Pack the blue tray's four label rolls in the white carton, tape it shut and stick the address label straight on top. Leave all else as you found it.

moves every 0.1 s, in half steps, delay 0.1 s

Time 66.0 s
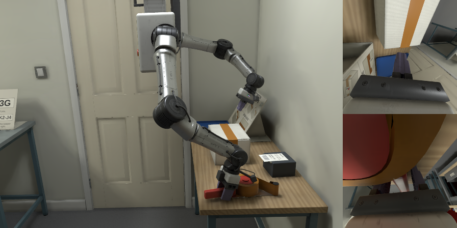C516 R549664512471596495519500402050e498570507 L593609641453588499412453498000e580529704

R502488501
R507474502
R515450502
R523434508503502497490
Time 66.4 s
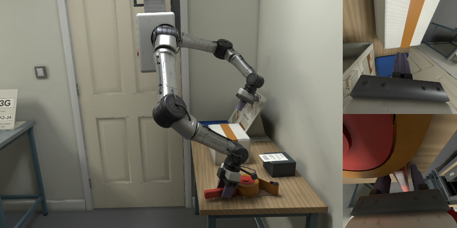C516 R551659513471596495519500402050e498567504 L593609641453588499412453498000e580529704

R531428518511514495500
R535434531520526490500
R539452545529536485500
R536468550534540481500
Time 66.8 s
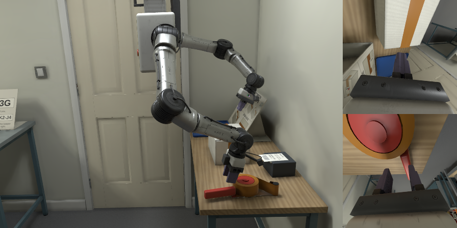C516 R557646518477597508506509401040e497563501 L593609641453588499412453498000e580529704

R535476552536544481500
R535476552536544481500
R539476551536544481500
R539474551536544481500
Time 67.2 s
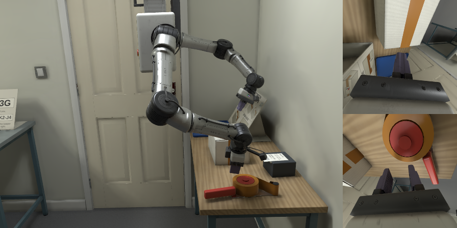C516 R565640529498593537478535409040e492565503 L593609641453588499412453498000e580529704

R541476550536546481500
R543480552535546479500
R548486554535544479500
R554492559535544479500
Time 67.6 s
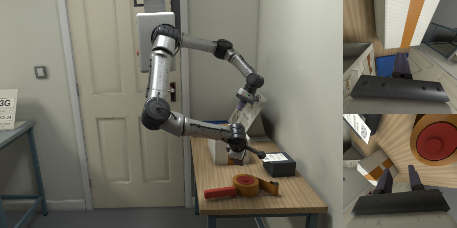C516 R575635541530576557457564436040e483575513 L593609641453588499412453498000e580529704

R559500562534544481500
R564506566534544481500
R566508566533544479500
R560508561532542482500
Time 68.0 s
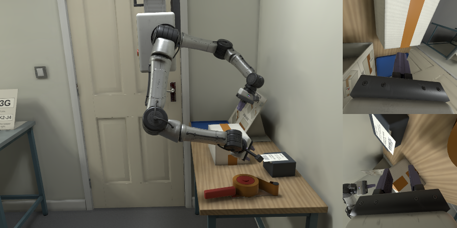C516 R587636553555558560452581466040e483585525 L593609641453588499412453498000e580529704

R551508551526536484500
R542506542521528487500
R529504527514518491500
R517502516509512495500
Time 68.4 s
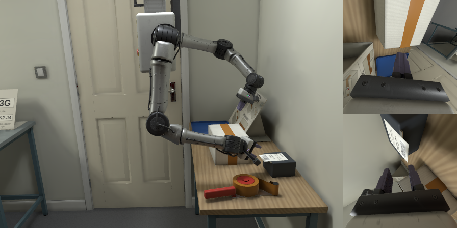C516 R597637563574540554456590493040e484594544 L593609641453588499412453498000e580529704

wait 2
R500500500
hold
R501502502
R504508501
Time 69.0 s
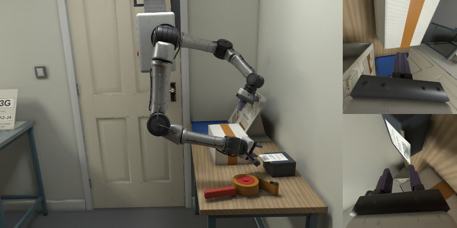C516 R598637564577538552457590497040e485595548 L593609641453588499412453498000e580529704

R509514501
R517522501
R523528501
R530524501501500498500
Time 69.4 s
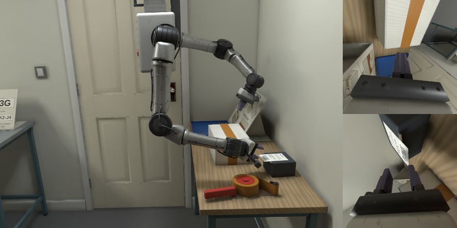C516 R600640564577538552457590497040e488596549 L593609641453588499412453498000e580529704

R530520501500500500460
R525514501500500500500
R519510500
R509506501
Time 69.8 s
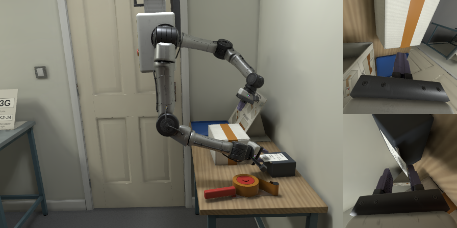C516 R606645565577537552458591497030e496597552 L593609641453588499412453498000e580529704

hold
hold
hold
hold
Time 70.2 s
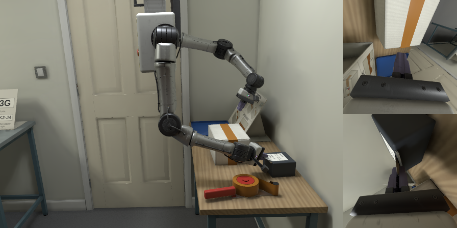C516 R608645565577537552458591497001e497597552 L593609641453588499412453498000e580529704

hold
hold
R496488499
R493474498
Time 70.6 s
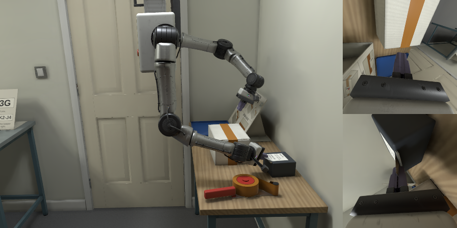C516 R608645565577537552458591497000e497597551 L593609641453588499412453498000e580529704

R487458498
R487444500
R488436502500496500500
R487434506500490500500
